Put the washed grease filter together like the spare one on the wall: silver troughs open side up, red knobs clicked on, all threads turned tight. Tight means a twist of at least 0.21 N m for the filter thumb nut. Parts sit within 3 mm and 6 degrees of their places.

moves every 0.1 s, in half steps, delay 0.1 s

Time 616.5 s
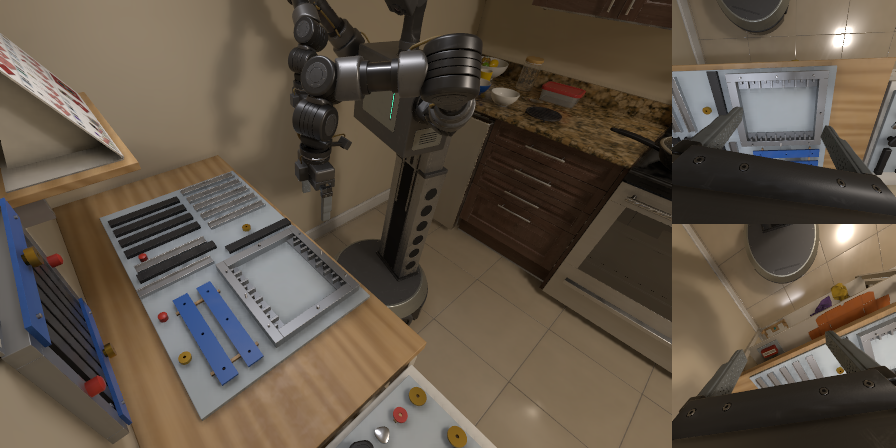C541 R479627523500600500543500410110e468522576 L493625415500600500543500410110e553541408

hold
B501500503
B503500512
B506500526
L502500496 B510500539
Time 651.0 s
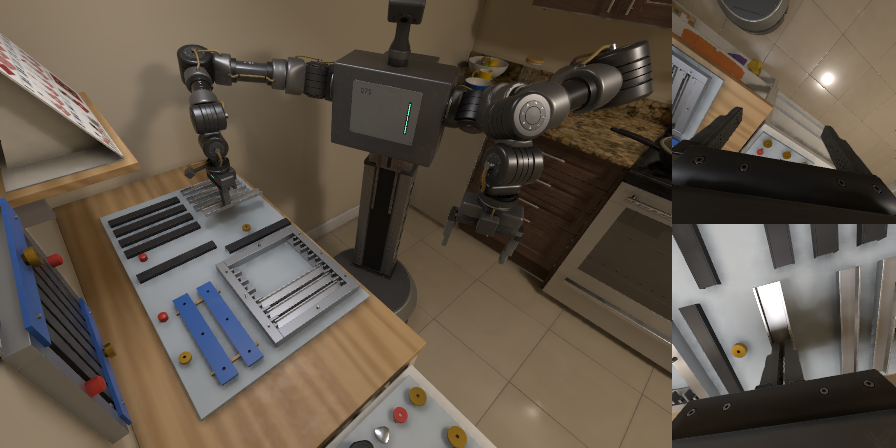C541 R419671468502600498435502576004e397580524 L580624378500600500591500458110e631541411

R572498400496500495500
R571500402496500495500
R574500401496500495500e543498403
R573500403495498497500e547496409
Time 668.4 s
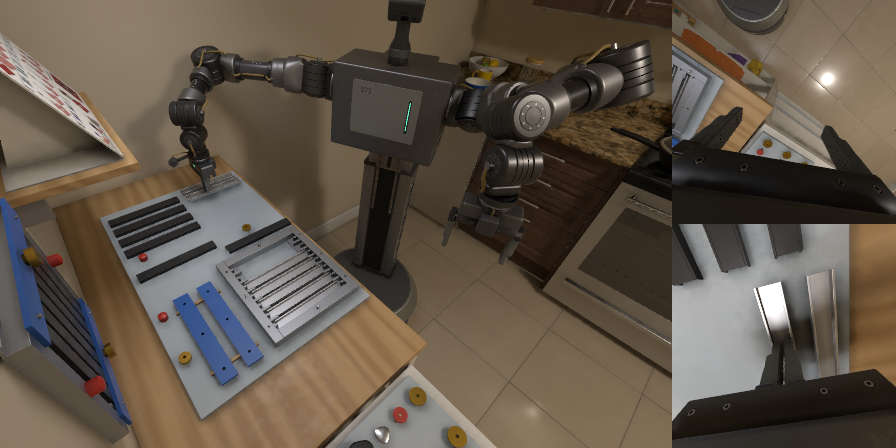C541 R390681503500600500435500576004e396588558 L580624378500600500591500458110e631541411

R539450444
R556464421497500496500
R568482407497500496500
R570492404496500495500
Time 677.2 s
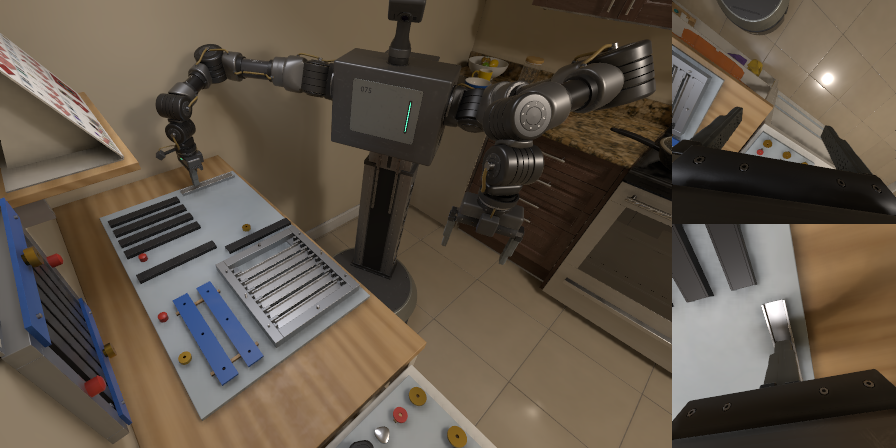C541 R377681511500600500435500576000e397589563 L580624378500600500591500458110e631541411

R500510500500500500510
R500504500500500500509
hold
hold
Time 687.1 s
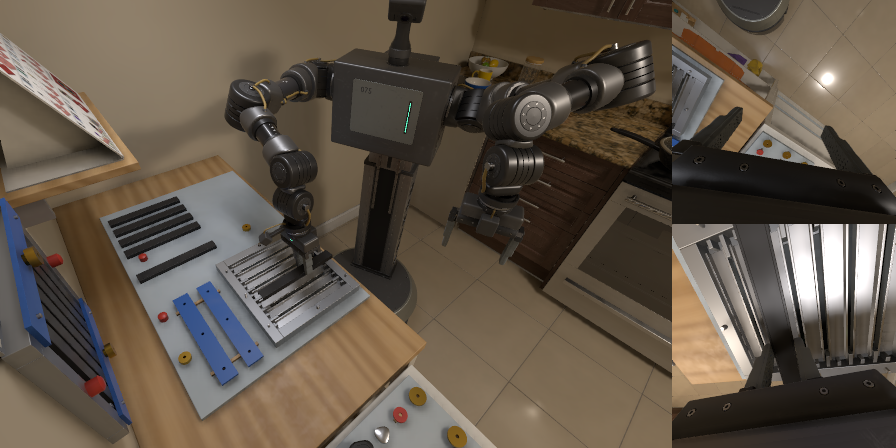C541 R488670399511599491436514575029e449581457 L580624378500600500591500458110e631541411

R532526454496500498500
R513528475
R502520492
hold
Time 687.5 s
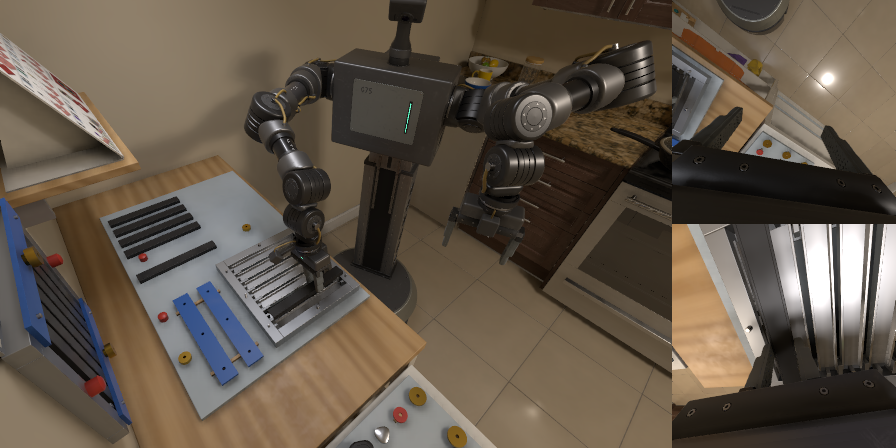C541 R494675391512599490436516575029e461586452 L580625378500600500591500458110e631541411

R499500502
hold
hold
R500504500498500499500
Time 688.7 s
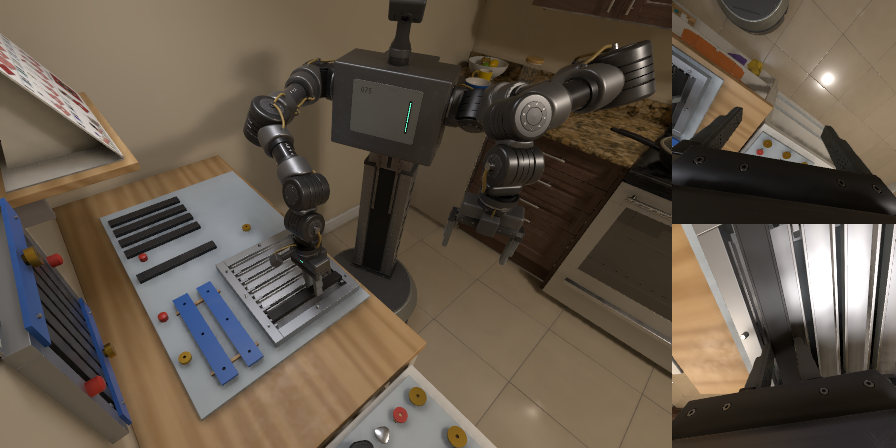C541 R493679391511599487436517575029e460589452 L580625378500600500591500458110e631541411

R500512500517500514500
R502514501518500517500
R502508501515500515500
hold
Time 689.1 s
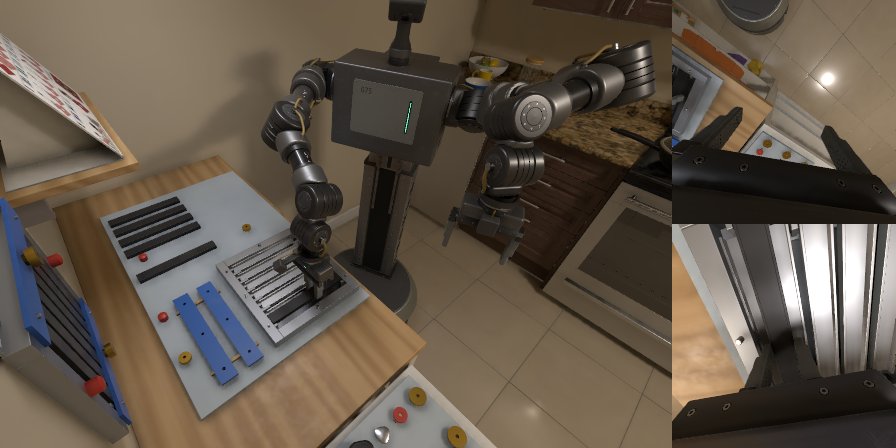C541 R494681390502600497435504576029e473590449 L580625377500600500591500458110e631541411

R500500500
hold
hold
hold
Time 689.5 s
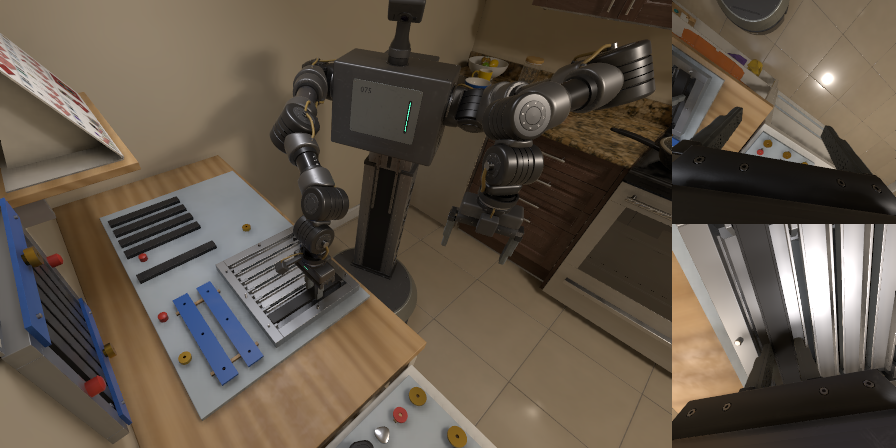C541 R493681391500600499435501576029e479591448 L580624378500600500591500458110e631541411

hold
hold
R500500500
hold
hold
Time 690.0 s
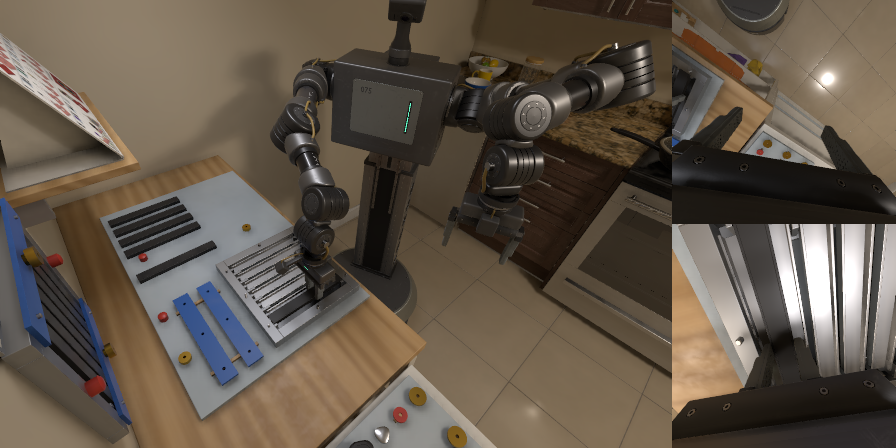C541 R494681390501600499435501576029e479591448 L580624378500600500591500458110e631541411

R500502500502500501512
hold
R500502500500500500500
R500500500
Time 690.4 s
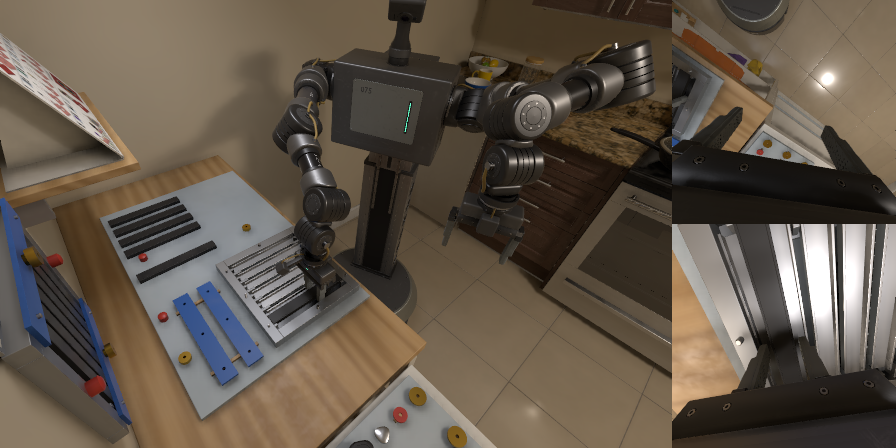C541 R494682390500600500435500576041e480592448 L580624378500600500591500458110e631541411

R500496500
R500480500
R496464503
R480456507
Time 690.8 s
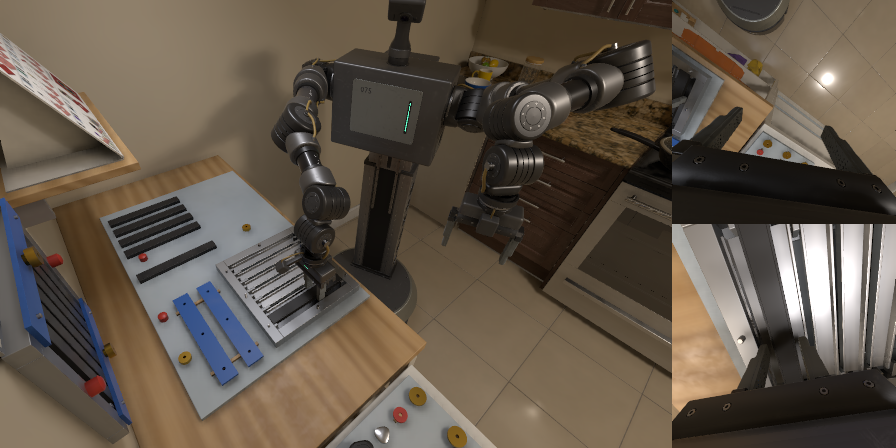C541 R494679390500600500435501576041e479591448 L580624378500600500591500458110e631541411

R460460515
R428470527
R405480537
R391490541
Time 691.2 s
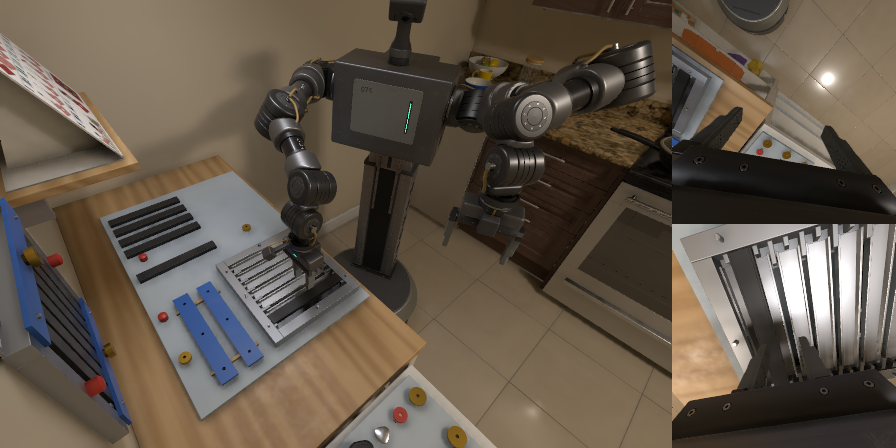C541 R484672394500600499435500576041e469584450 L580625378500600500591500458110e631541411

R388496544
R389500545
R389500545
R389500542e422484547
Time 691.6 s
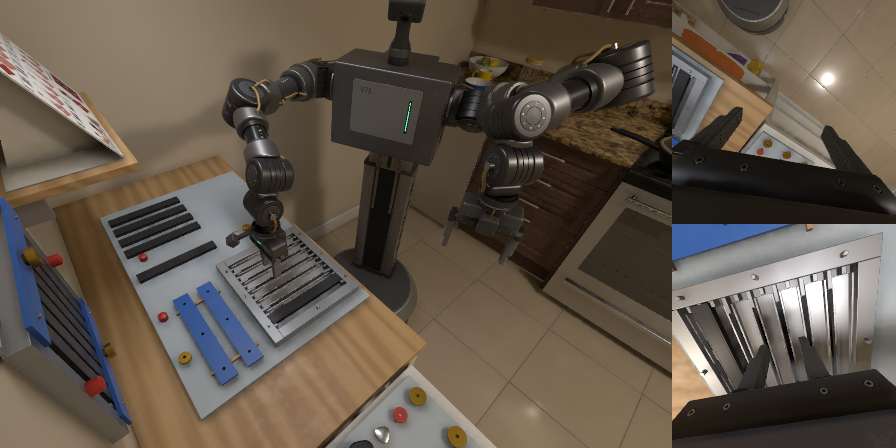C541 R461671403500600499435501576041e448581458 L580624378500600500591500458110e631541411

R388500544
R388498544
R388500544
R389500542
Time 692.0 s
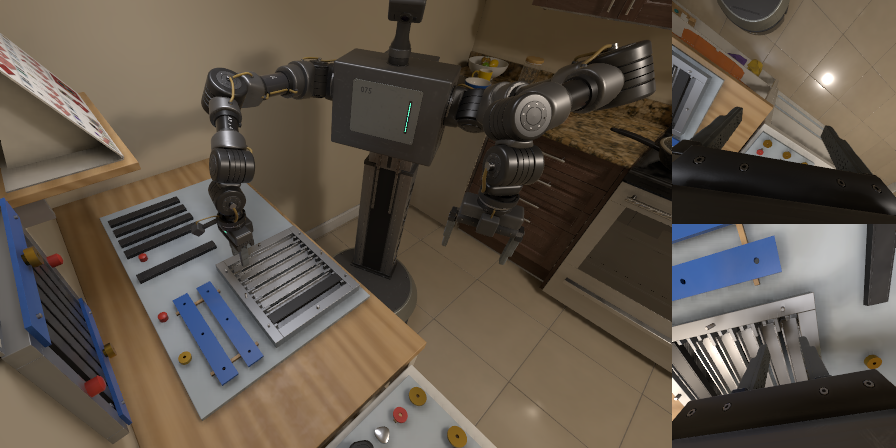C541 R438671411500600499435501576041e432579467 L580624378500600500591500458110e631541411

R389500542
R389500542
R390504543
R401514540
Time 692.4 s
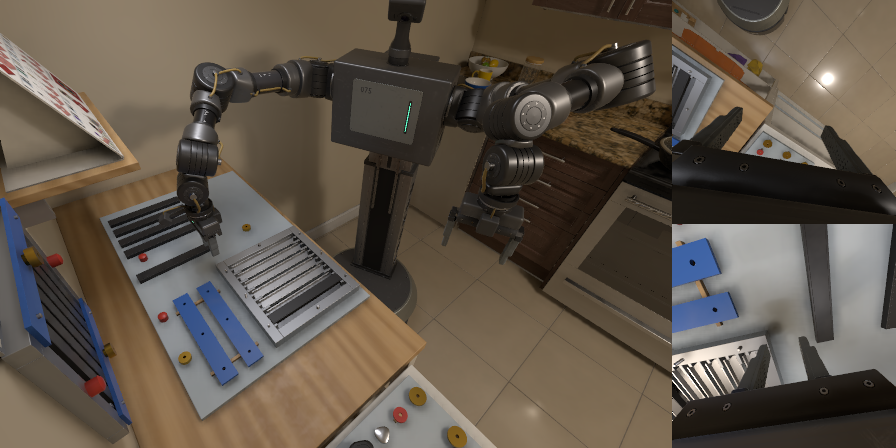C541 R416671420501600500435501576041e422579477 L580624378500600500591500458110e631541411

R418522533502500501500
R448530520
R475530509
R494522503
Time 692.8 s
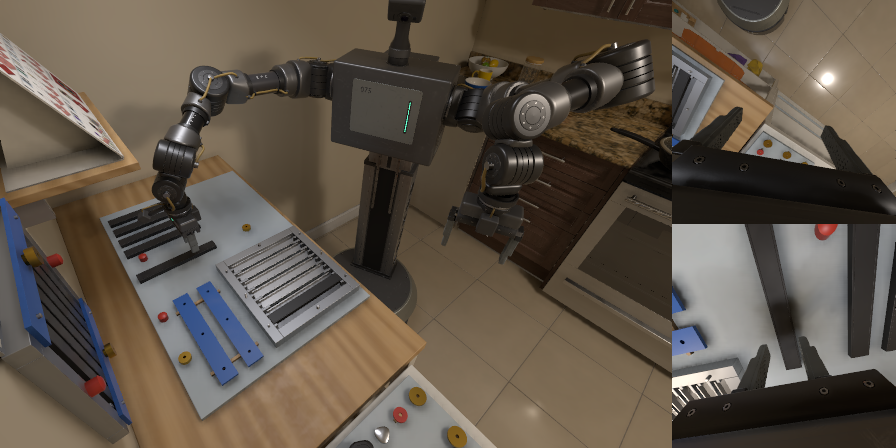C541 R402675425500600500435500576041e418582481 L580624378500600500591500458110e631541411

hold
hold
hold
hold
R501510498
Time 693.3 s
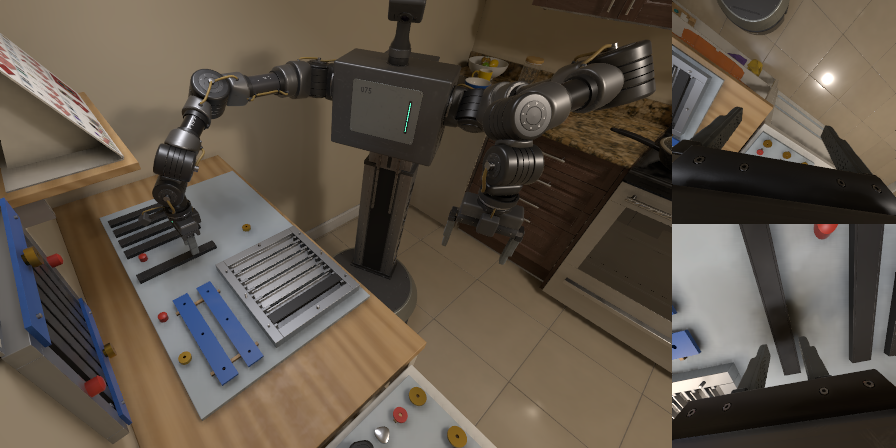C541 R401678426500600500435500576041e417584481 L580624378500600500591500458110e631541411

R500520500
R500528500
R497526501
R500518500
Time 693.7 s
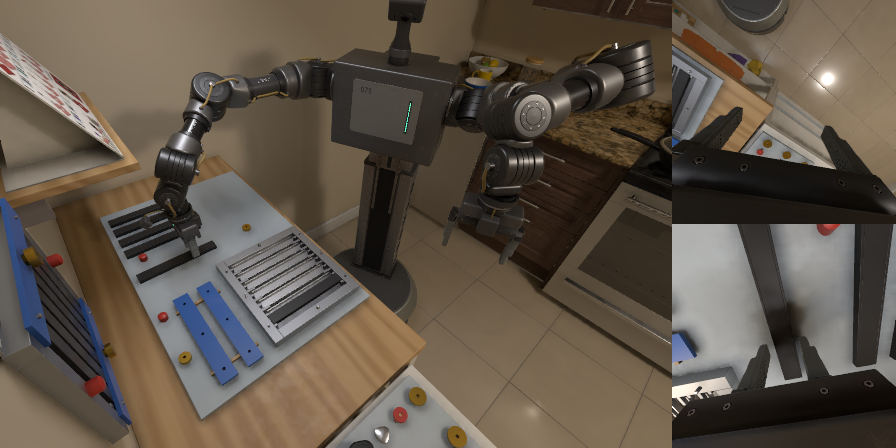C541 R401681426500600500435500576041e418586480 L580624378500600500591500458110e631541411

R500510500
hold
R500502500
hold
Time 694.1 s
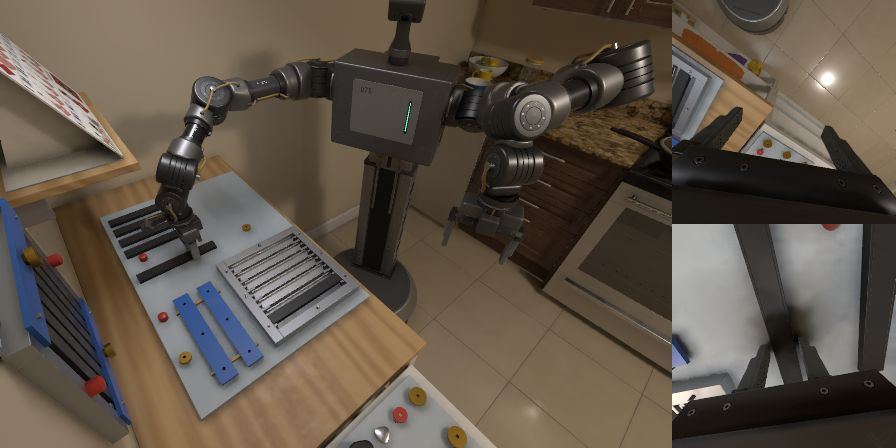C541 R401684426500600500435500576041e418588479 L580624378500600500591500458110e631541411

R500500500500500500479
hold
hold
hold
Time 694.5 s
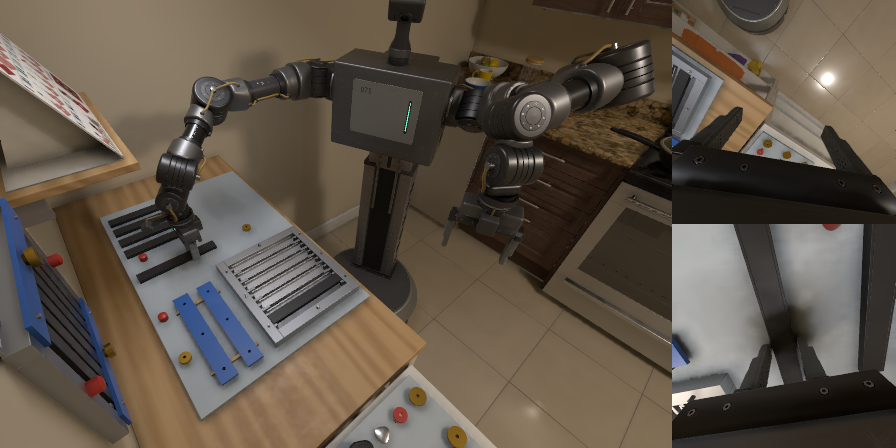C541 R401684426500600500435500576030e418588479 L580624378500600500591500458110e631541411

hold
hold
R500488500
R500470500
R510452499
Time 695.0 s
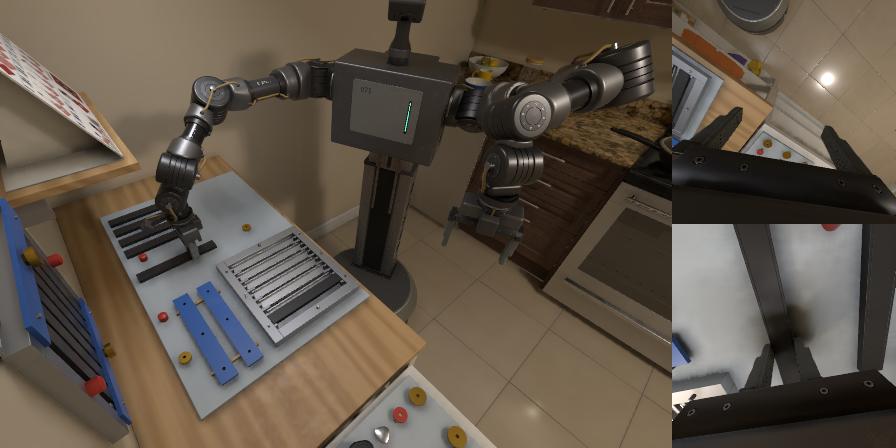C541 R401683426500600500435500576029e418588479 L580625378500600500591500458110e631541411

R524440497498500499500
R550440491496500498500
R581454485497500496500
R605472477497500496500
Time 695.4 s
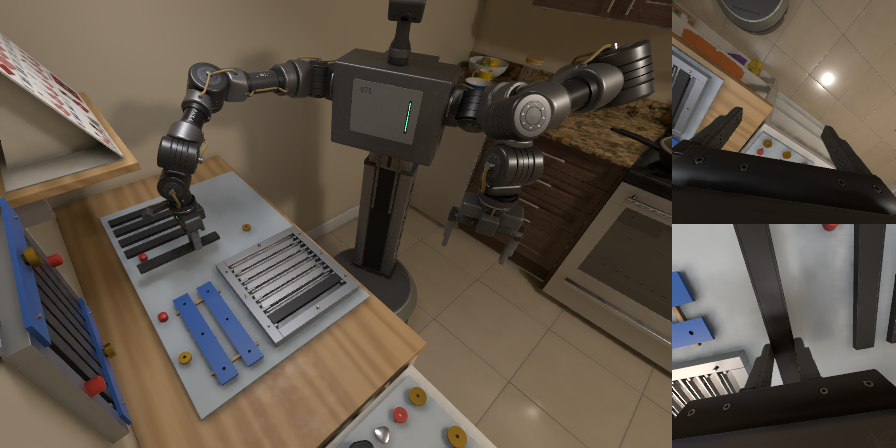C541 R408672424501600499435502576029e417580482 L580624378500600500591500458110e631541411

R614488475496500495500
R619496473497500494500
R617500477497500494500
R620498476495500493500
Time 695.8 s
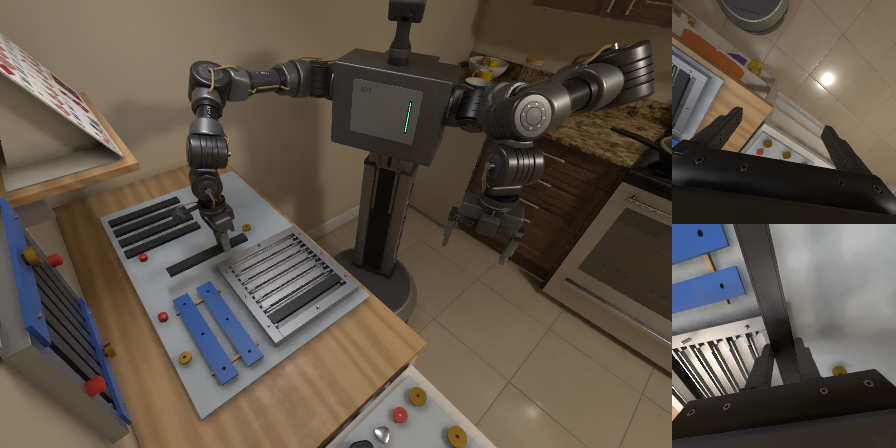C541 R431670419504600497435505576029e419578480 L580625378500600500591500458110e631541411

R618498475494500494500
R618500475496500495500
R617500477496500495500
R618500475496500495500
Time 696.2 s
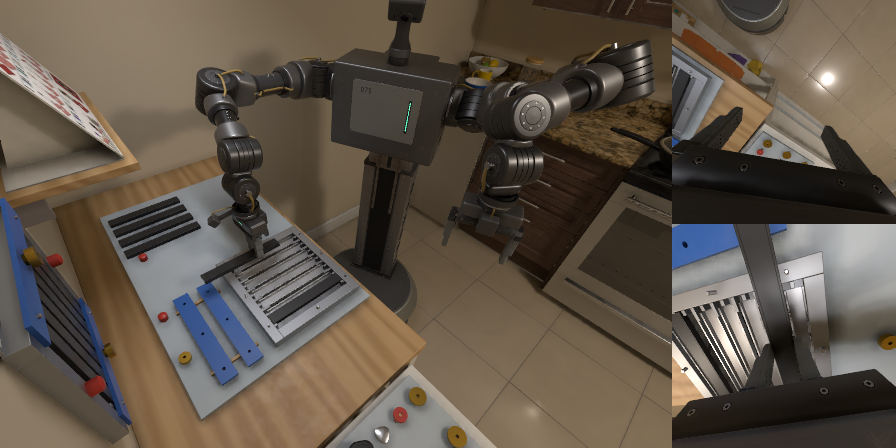C541 R452669415507600494436510576029e425580473 L580624378500600500591500458110e631541411

R618500475495500493500
R610508478
R596514482496500495500e549512465
R570522483
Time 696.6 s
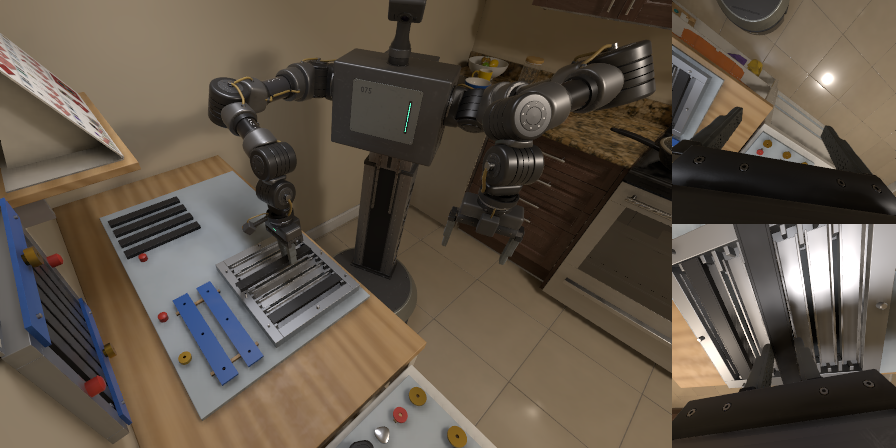C541 R478671410511599491436514576029e435583465 L580624378500600500591500458110e631541411

R539528491496500498500
R515524497
R502512501
R499502502
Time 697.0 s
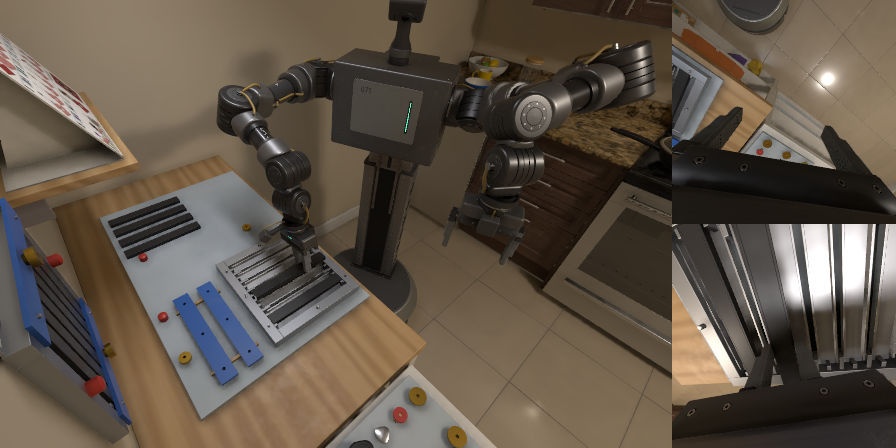C541 R485675408512599489436516575029e441586461 L580625378500600500591500458110e631541411

hold
hold
hold
hold
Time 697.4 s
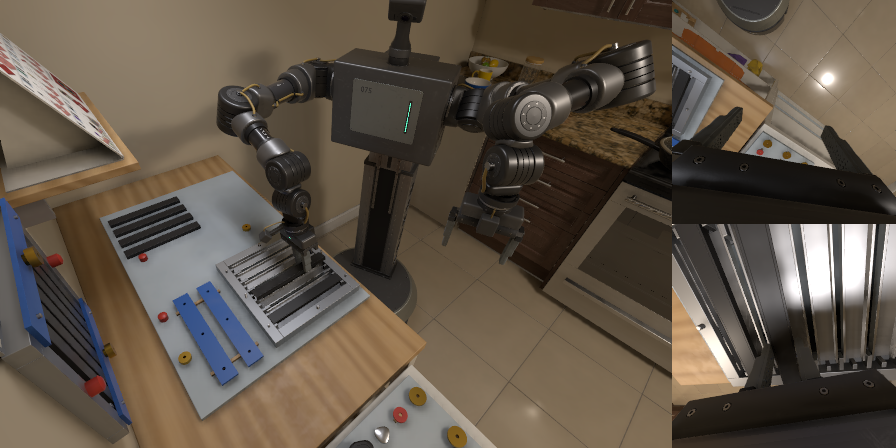C541 R485675408512599489436516575029e441586461 L580625378500600500591500458110e631541411

hold
hold
R499498502
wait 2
R500500500
hold
R500506500501498498500
R500512500
